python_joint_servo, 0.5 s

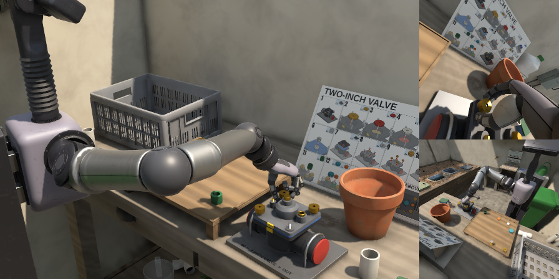R joints 146 69 29 110 72 56 -119, 516 -319 119, 1 0 -100, 95 -31 1, 28, tips 12 19 104, 20 59 105, 5 59 105, -8 33 55. Torso joints 773. Base. Camera -179 -1133 768, 47 78 -42, 85 -53 -4
arm.servo_j([2.552, 1.206, 0.511, 1.915, 1.251, 0.974, -2.083])
arm.gripper.move(0.028)
arm.move_thumb(0.012, 0.019, 0.104)
arm.move_index(0.020, 0.059, 0.105)
arm.move_middle(0.005, 0.059, 0.105)
arm.move_ring(-0.008, 0.033, 0.055)
torso.move(0.773)
base.move(0.000, 0.000, 0.000)

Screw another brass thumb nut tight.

arm.servo_j([2.533, 1.158, 0.518, 1.915, 1.234, 1.031, -1.941])
arm.gripper.move(0.018)
arm.move_thumb(0.012, 0.023, 0.104)
arm.move_index(0.020, 0.054, 0.105)
arm.move_middle(0.005, 0.056, 0.105)
